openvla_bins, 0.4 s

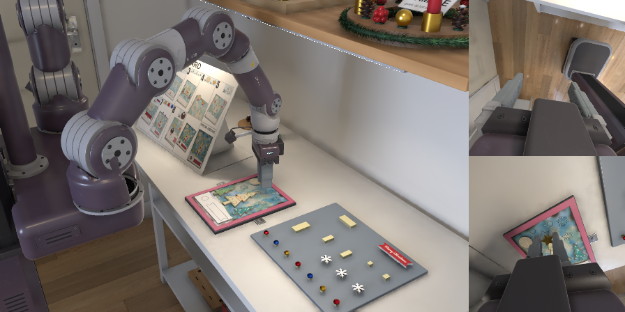R 81 65 1259, 3 88 48, 20 47 -86, 24. L -504 -109 1453, 3 88 48, 49 40 -77, 94. Base. Camera 1495, -3 -88 -48

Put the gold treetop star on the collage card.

125 129 133 128 128 128 0 128 128 128 128 128 128 255 128 128 128
